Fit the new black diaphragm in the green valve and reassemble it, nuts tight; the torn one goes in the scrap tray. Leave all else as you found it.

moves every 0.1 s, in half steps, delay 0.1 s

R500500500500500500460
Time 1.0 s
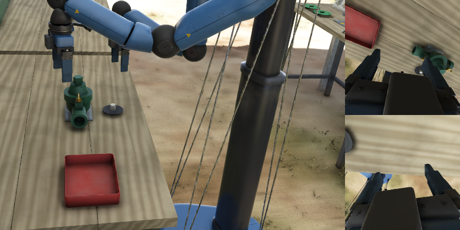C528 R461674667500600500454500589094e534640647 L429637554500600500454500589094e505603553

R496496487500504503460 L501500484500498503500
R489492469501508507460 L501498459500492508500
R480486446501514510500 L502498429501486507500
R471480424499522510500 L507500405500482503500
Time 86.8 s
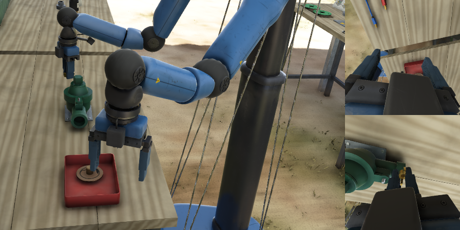C528 R416676635500600500438500578016e494633644 L484637436498600498402499519094e533604496

R534478472500464500500
R534486472501464499500
R530494476501468499500
R518508487499482499500
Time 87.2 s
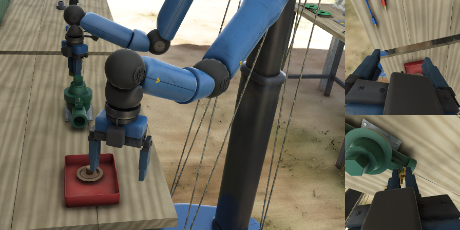C528 R424672629500600501419499558016e499635643 L484637436498600498402499519094e533604496

R507520496
R500524500
R500518500500506500500
R500510500501542501500
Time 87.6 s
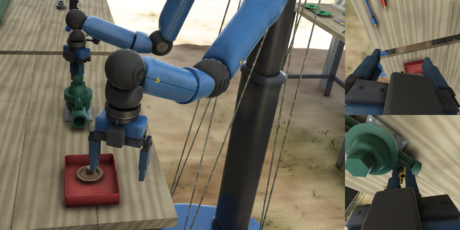C528 R425676628501600500416501555016e501636643 L484637436498600498402499519094e533604496

R499504501501582501500
R499502501500600500500
R499502501500598500500
R499502501500562500500
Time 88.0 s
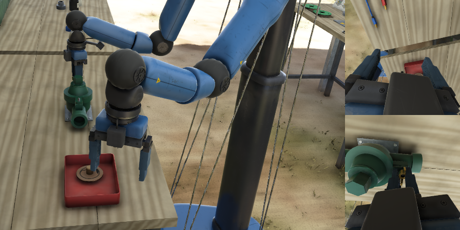C528 R425676628500600500461500592016e501636643 L484637436498600498402499519094e533604496

hold
hold
hold
R500502500500502500526
hold
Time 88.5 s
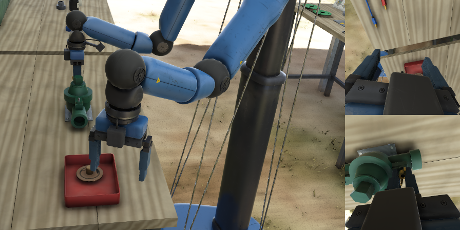C528 R425676628500600500478500598016e501636643 L484637436498600498402499519094e533604496

hold
hold
hold
R500500500
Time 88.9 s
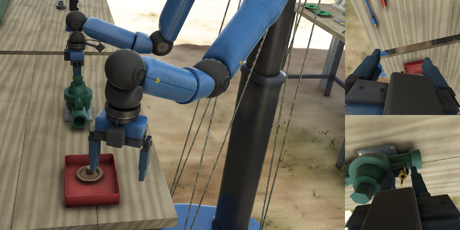C528 R425676628500600500479500598042e501636643 L484637436498600498402499519094e533604496

R486498503
R458496509
R451496524
R466498545
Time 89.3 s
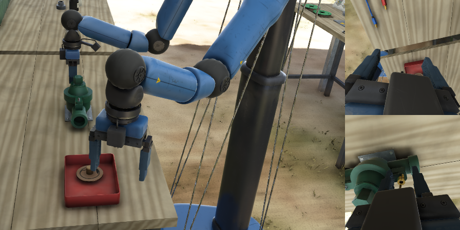C528 R419676629500600500479500598042e498635642 L485637436498600498402499519094e533604496

R497500554
R533500544
R558500527
R568500511
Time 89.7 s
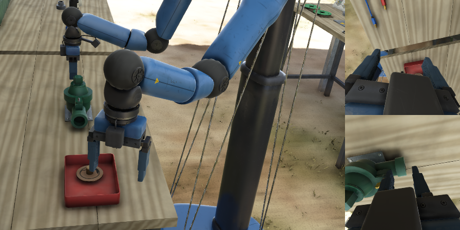C528 R421676639500600500479500598042e497635645 L484637436498600498402499519094e533604496

R558500487
R534500457
R503500446
R467500456
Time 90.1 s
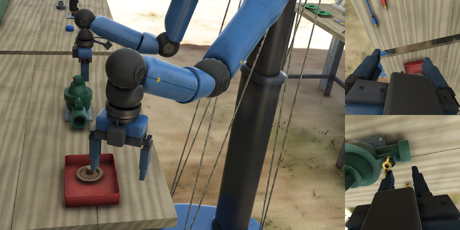C528 R431676634500600500479500598041e508638645 L484637436498600498402499519094e533604496

R443500472
R433500488
R442500513
R466500545
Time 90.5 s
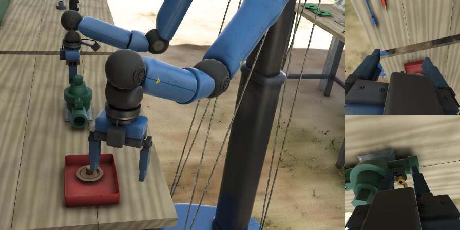C528 R419676629500600500478500598042e498635643 L484637436498600498402499519094e533604496

R499498555
R534498545
R557500528
R568500511
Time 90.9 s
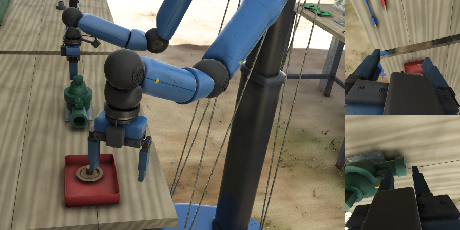C528 R421676639500600500479500598042e498635645 L484637436498600498402499519094e533604496

R556500486
R534500455
R503500446
R467500456
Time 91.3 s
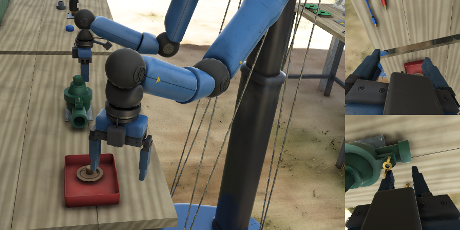C528 R431677634500600500479500598041e508638645 L484637436498600498402499519094e533604496

R443500472
R435500489
R444498514
R466500545
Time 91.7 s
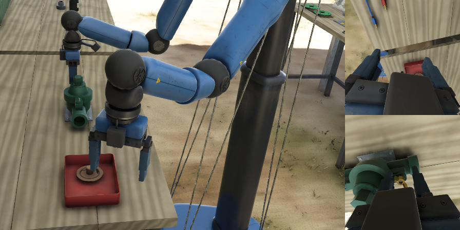C528 R420677629501600500478500598042e498635643 L484637436498600498402499519094e533604496

R499500555
R534498545
R557498528
R567500510
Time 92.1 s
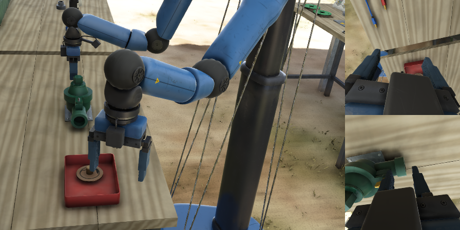C528 R421677639500600500479500598042e498635645 L484637436498600498402499519094e533604496

R556500486
R534500455
R501500445
R467502456
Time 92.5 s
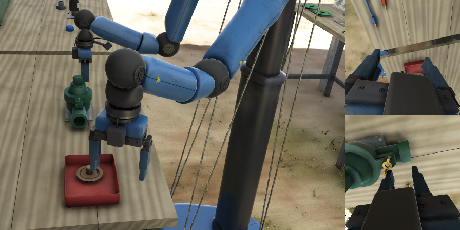C528 R431677634500600500479500598041e508638645 L484637436498600498402499519094e533604496

R445500473
R435500489
R442500513
R466500545
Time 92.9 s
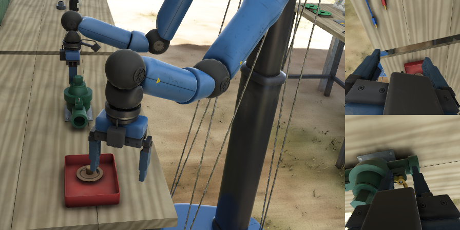C528 R421677629500600500479500598042e498635643 L484637436498600498402499519094e533604496

R499498555
R534498545
R557500528
R565500511
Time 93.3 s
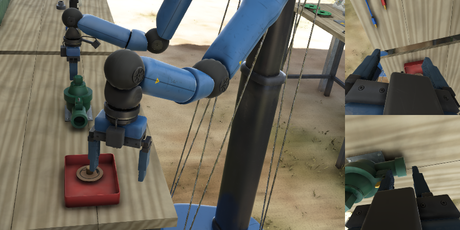C528 R420677638500600500479500598042e498635645 L484637436498600498402499519094e533604496

R556500486
R535500456
R503500446
R466500458
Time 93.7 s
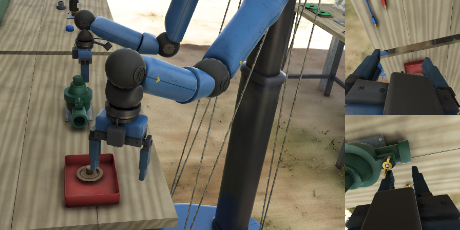C528 R431677634500600500479500598041e508638645 L484637436498600498402499519094e533604496

R457500472500498500468
R477500480
R496500490
R503498497
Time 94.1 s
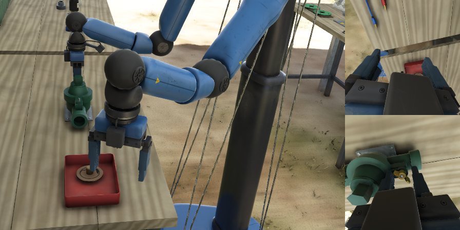C528 R425677628500600501478499598041e502636643 L484637436498600498402499519094e533604496

hold
hold
R503498500499500499492
R503498500499500499492
